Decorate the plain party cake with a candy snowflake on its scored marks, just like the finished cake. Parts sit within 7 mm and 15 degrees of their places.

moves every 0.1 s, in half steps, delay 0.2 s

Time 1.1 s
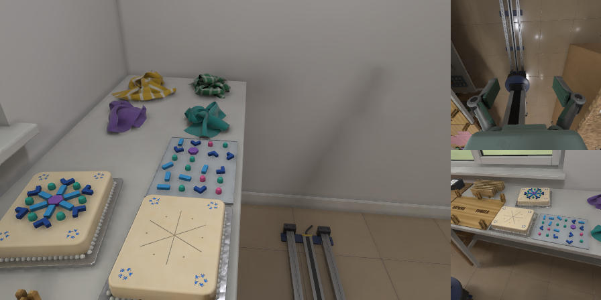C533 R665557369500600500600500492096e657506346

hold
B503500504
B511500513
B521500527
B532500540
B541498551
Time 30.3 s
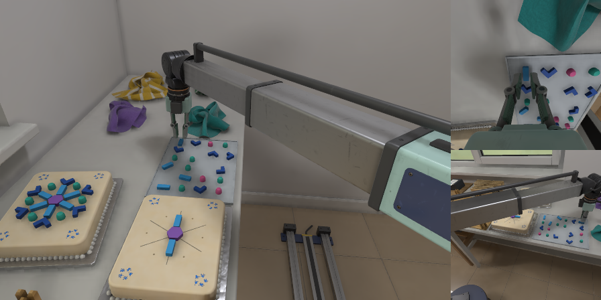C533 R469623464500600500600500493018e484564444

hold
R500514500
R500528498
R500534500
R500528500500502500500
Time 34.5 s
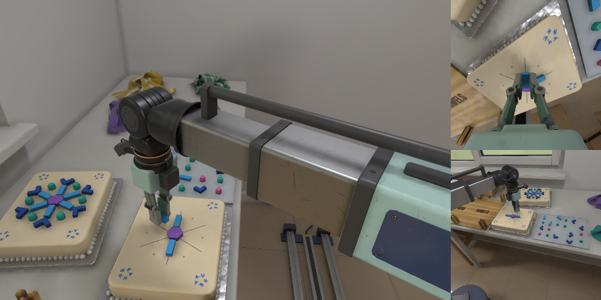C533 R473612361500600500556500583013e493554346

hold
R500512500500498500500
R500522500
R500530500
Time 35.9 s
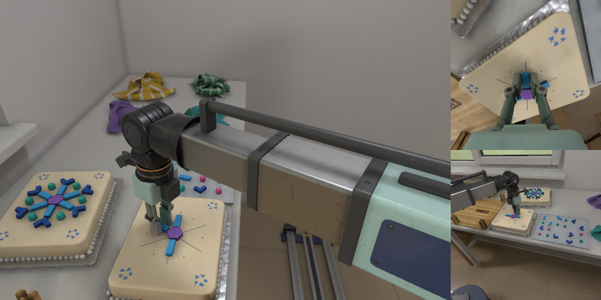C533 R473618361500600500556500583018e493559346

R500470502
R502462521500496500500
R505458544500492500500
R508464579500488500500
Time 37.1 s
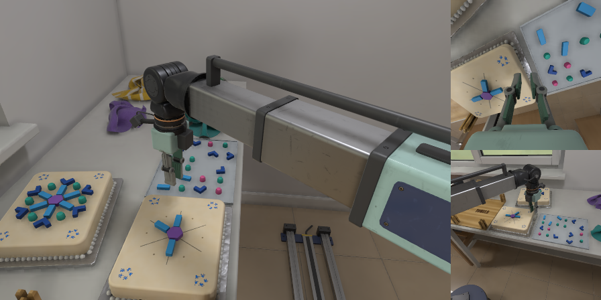C533 R476609393500600499542501591018e494552375

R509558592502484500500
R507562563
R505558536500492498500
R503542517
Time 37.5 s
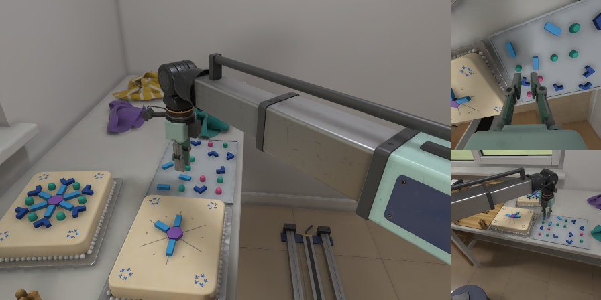C533 R478615412500600499532501595018e495557393

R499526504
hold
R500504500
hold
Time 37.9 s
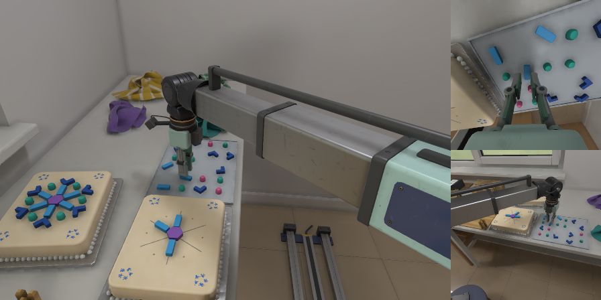C533 R479623416500600499529500596018e495564397

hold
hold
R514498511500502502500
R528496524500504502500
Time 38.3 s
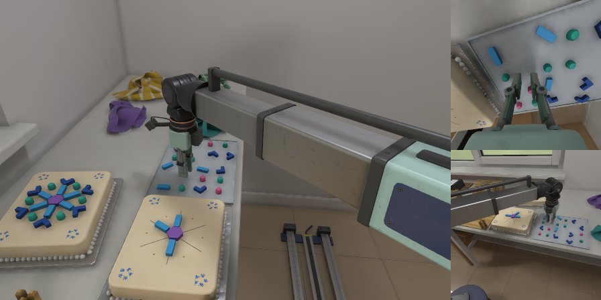C533 R479624416500600500529500596018e494565397

R542496535
R547498540500506500500
R543500538
R538502532
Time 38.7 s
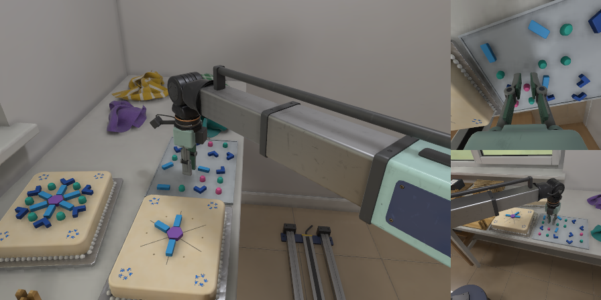C533 R482623419500600499530501595018e498564400

R528502524
R519502516502502500500
R511502508
hold
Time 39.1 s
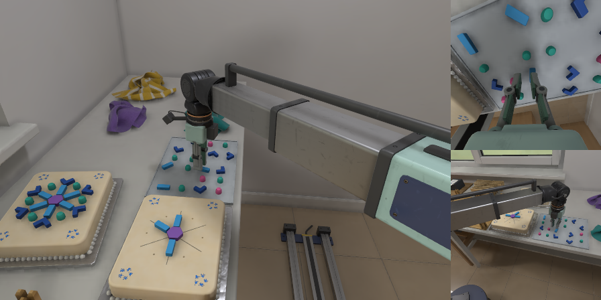C533 R489623425500600499532501595018e503564405

R504500503
hold
hold
hold
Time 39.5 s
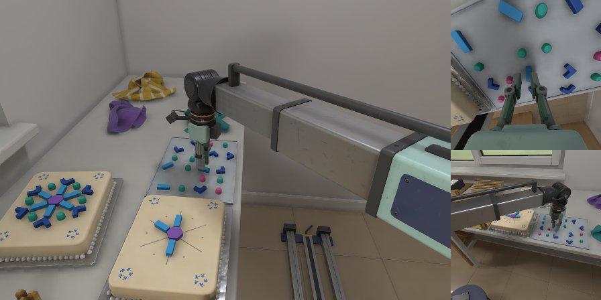C533 R490624426500600500533500594018e505565405

R503504507
R506510509498502500500
R506520509
R503526507
R502528502
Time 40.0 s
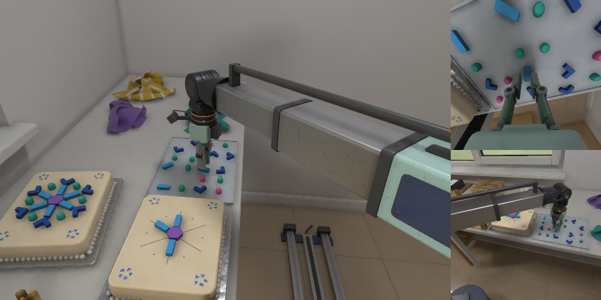C533 R491624427500600500533500594018e505565406

R500524500
R500516500
hold
hold
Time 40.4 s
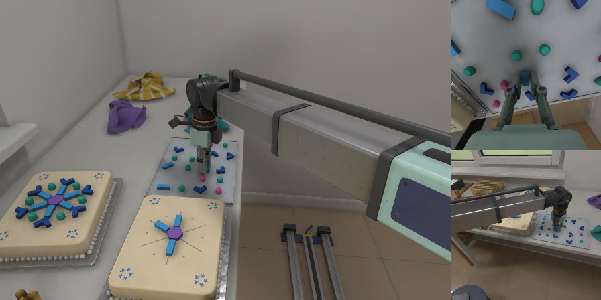C533 R491629427500600499534501594018e505569407

R500502500500500500493
hold
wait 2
R500502500500500500500
hold
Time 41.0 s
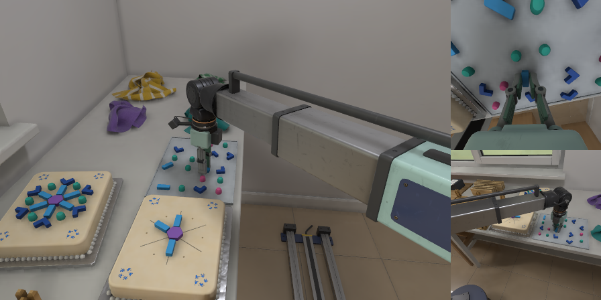C533 R491629427500600500534500594013e505569407

R500494500500500500497
R498484500
R499466496
R500448492500502500500
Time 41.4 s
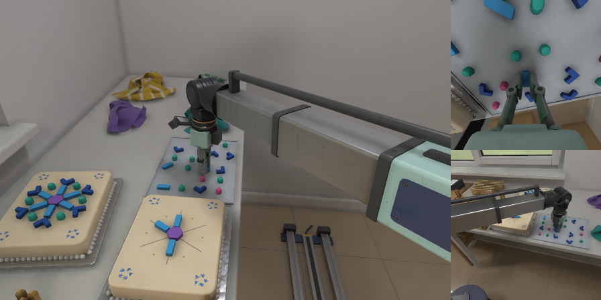C533 R491629427500600500534500594013e505569407

R499436473500504500500
R499432447500508500500
R497436416500510500500
R496446391500512500500
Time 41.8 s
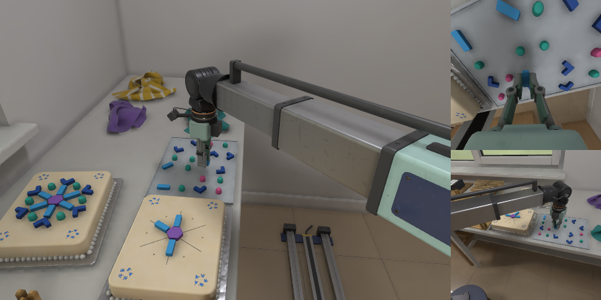C533 R491621425500600500535500594013e505563406

R495458376500512500500
R495468368500512500500
R496478364500512500500
R496484364500512500500
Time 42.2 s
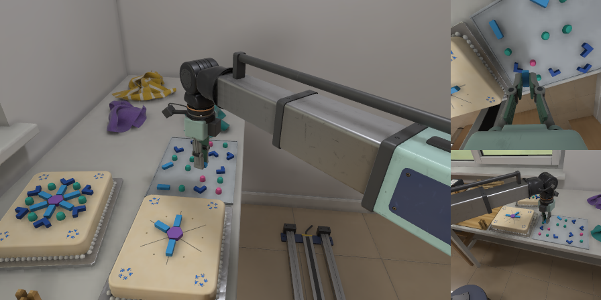C533 R490612408500600500541500591013e506555391

R496488362498512500500
R496492362498512500500
R496496362498512500500
R496498362500512500500
